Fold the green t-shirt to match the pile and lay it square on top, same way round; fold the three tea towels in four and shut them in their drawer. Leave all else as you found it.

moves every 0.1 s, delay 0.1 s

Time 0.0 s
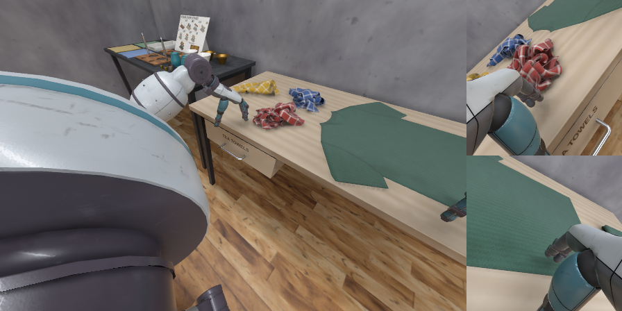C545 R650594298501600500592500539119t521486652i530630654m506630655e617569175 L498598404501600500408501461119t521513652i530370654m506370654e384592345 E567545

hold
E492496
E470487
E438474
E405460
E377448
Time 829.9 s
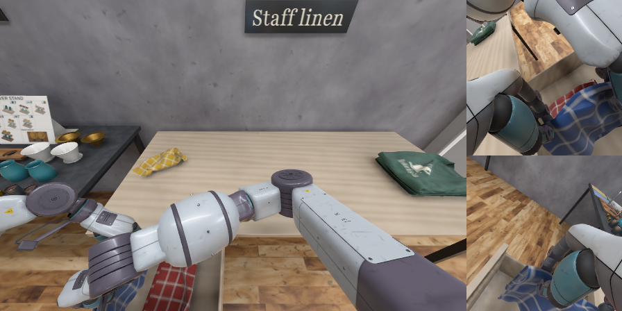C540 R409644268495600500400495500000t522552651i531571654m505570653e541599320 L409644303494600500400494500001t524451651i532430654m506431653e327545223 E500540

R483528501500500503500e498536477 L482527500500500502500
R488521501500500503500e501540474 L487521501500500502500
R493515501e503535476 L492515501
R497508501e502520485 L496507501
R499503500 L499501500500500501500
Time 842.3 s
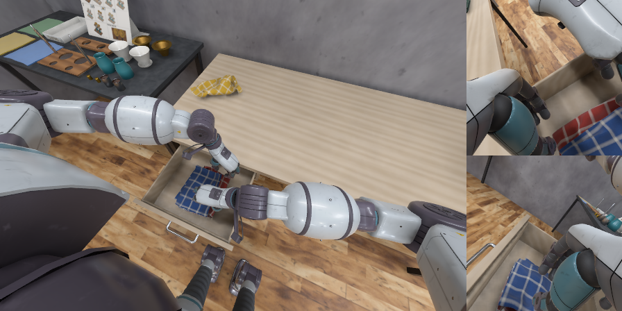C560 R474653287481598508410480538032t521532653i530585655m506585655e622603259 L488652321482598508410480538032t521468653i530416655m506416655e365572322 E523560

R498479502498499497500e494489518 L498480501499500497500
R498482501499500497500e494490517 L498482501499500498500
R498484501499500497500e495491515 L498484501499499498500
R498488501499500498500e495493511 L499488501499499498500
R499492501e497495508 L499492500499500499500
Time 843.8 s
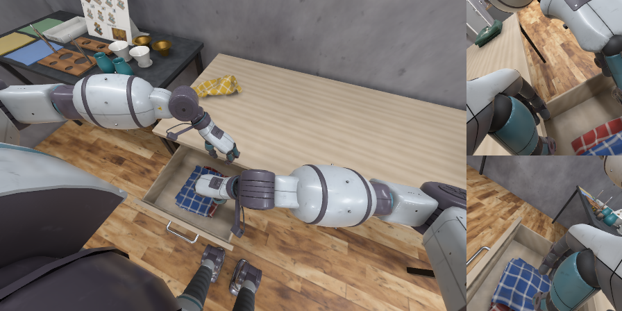C560 R481638290489599505411488544032t521532653i530585655m506585655e627593263 L488633329502600500405502531032t521468653i530416655m506416655e355560316 E523560

R532491509499506498500 L502480531496492485500
R533491510499507498500 L502482531496492485500
R535492511500509499500e525481477 L502485531497491486500
R537492512500510500500e525482473 L503487531498490487500
R540492513500511500500e524484468 L504487531499490488500
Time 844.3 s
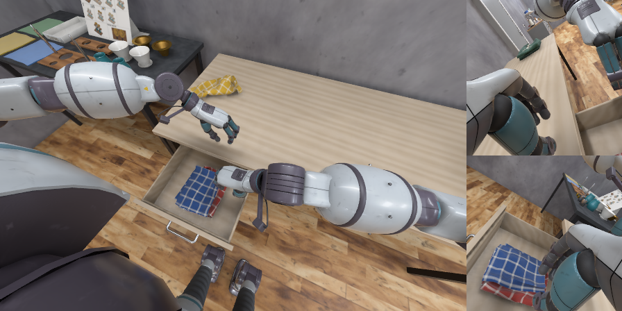C560 R500633295491599506418489557032t521532653i530585655m506585655e640584251 L490623345528596496405528516032t521468653i530416655m506416655e350557311 E523560

R542492514500512500500e523485465 L504488531500490489500
R543492515501513500500e522483464 L504489531500490489500
R544493516501513500500 L504490532500490488500
R544493517501513500500 L504492533500489488500
R544494516501513500500 L504494534501489489500m500499500
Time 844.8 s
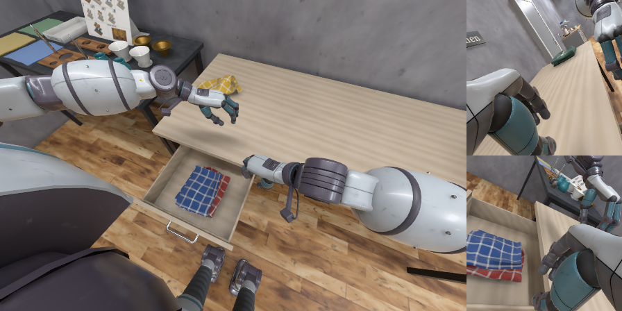C560 R523629304492599509433488574032t521532653i530585655m506585655e652575231 L493616362548588502412548499032t521468653i530416655m506416655e349559309 E523560

R542493515501513501500 L504497535501489489500t500504500i500496500m500496500
R540493514500513502500 L505499536501489490500t500507500i500492500m500493500
R539493514499512505500e511482470 L506501539500488495500t500510500i500490500m500490500
R539493514498512509500 L507501543500487499500t500508500i500492500
R539492514497513511500 L509501546500487501500
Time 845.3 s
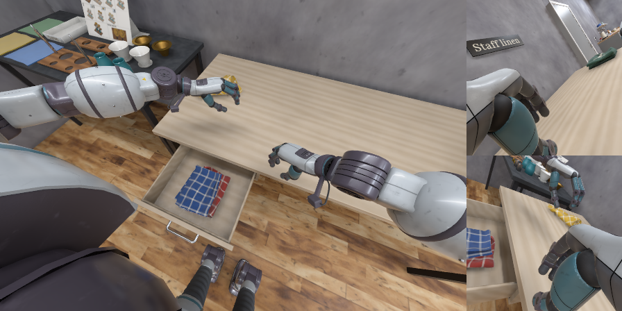C560 R545625311488599510453485587032t521532653i530585655m506585655e658566214 L496614383558580513422560481049t521477653i530407655m506407655e354565312 E523560

R538493513497512511500 L509502547501487501500
R534493512497511510500 L508502546501487501500
R530494511497511509500 L506502543500488501500
R525495509497510508500 L505501536500490501500
R520497506498508507500 L504503528501492501500
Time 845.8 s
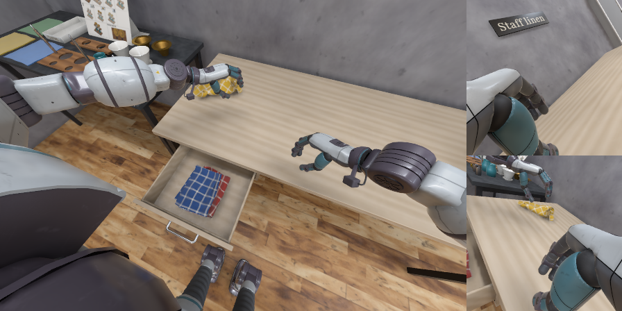C560 R562621318471595509476484596032t521532653i530585655m506585655e660559201 L500615408553581524428559464055t521479653i530404655m506404655e362561324 E523560

R517497505499506505500 L503502522501492501500
R515498504499506505500 L504502520500493501500
R515497505499506506500 L503501521500493501500
R515499505498507506500 L503503519500493501500
R515498505498507506500 L502502519500493501500
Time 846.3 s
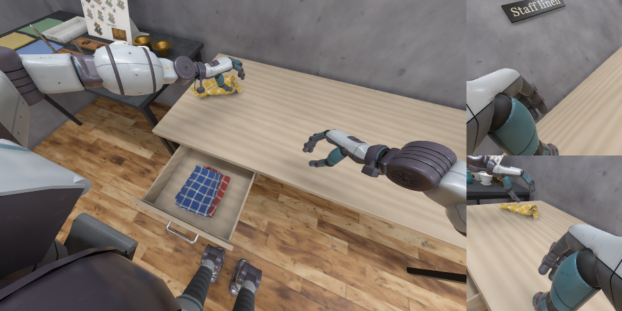C560 R571619321462592510489485598032t521532653i530585655m506585655e661557196 L502616420549581531432558455055t521480653i530404655m506404655e369548333 E523560

R516498504499507507500 L502503520499494502500e517477516
R519498505500509509500 L503504522498496504500e520478517
R522499506501511511500 L504505524497497506500e525476519
R523500506502512512500 L505506525496498507500
R523499506502512512500 L505507525495498507500
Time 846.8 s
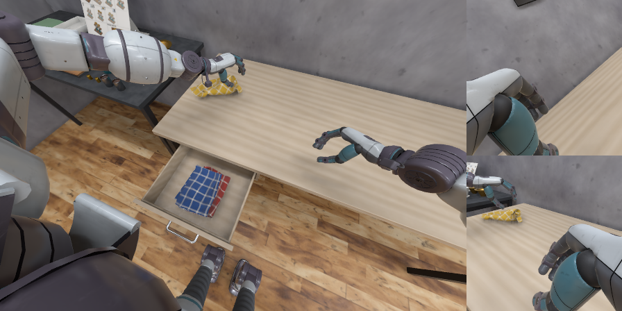C560 R580618324449584517508486599032t521532653i530585655m506585655e661556188 L504619431542585532433552447055t521480653i530404655m506404655e381538342 E523560

R521500505501512512500 L504510524495498506500
R520499505501512512500 L504509523496498506500
R518500504502512512500 L503511521495498506500
R518500504502512512500 L504510520495498506500
R517501503502512512500 L504512518496498507500
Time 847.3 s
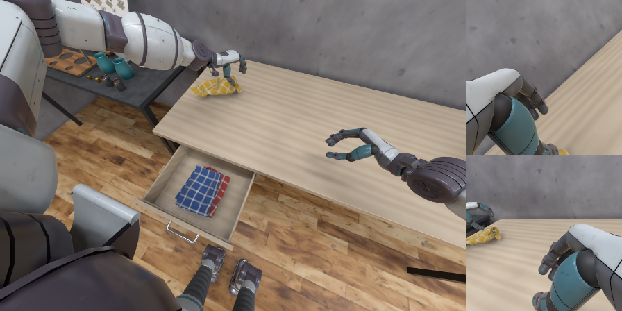C560 R591617327436570531532488594032t521532653i530585655m506585655e659556182 L505624443532592524430540441055t521480653i530404655m506404655e396530351 E523560

R516500504502512512500 L504513516496498507500
R514501503501512512500e497508490 L503514514496498506500
R512501503501512511500e496511491 L503515511495498506500
R509500503502511510500 L502515508496499506500
R507501501502509509500 L502511505497499505500
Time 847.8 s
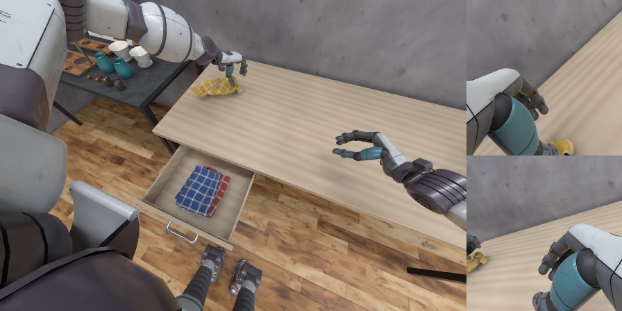C560 R598617329431555547553496584032t521532653i530585655m506585655e657562176 L507632450521596517428526436055t521480653i530404655m506404655e412526356 E523560

R505501500501507507500 L501509502498499504500
R503500500500505505500 L501505501499499502500
R501500501
R500500501 L500502500
hold
